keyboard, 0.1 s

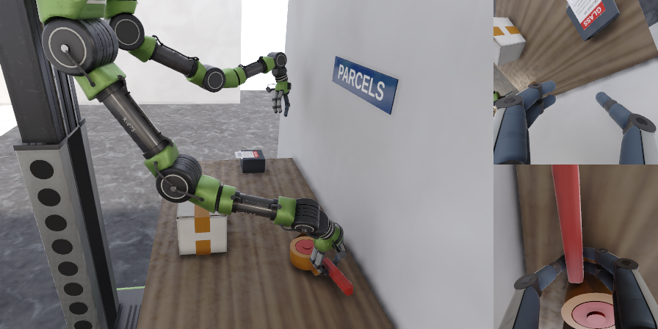R 266 705 772, 15 99 6, -92 16 -37, 16, tips 0 -17 146, 12 16 145, -12 16 145. L 177 445 1517, -1 87 -50, 56 42 72, 60, tips 0 39 146, 12 -38 147, -12 -38 147. Base. Camera 744, 1 43 90, 100 -3 0

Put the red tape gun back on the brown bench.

R> d2 f2 j2 x15 L> x1
